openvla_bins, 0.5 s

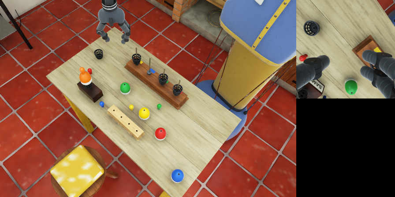R -157 -289 1056, -1 47 88, 100 -4 3, 54, tips 0 -39 177, 15 37 178, -15 37 178. Base. Camera 992, 2 -47 -88

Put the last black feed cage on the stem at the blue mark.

62 135 189 128 128 128 90 128 128 128 128 128 128 128 128 128 128 128 128
